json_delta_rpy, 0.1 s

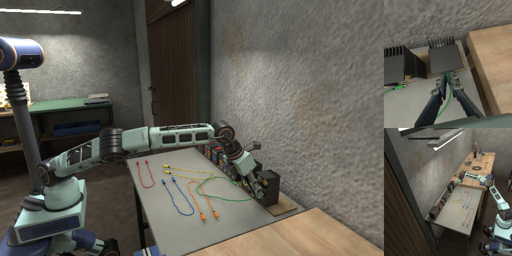R 726 -357 67, 47 -9 -88, 5 -99 13, 11. Base. Camera 248 -971 559, 33 89 -30, 93 -36 -3

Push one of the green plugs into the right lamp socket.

{"arm": {"rotation": {"roll": -0.3, "pitch": -0.1, "yaw": 0.3}, "grip": 0.16}}
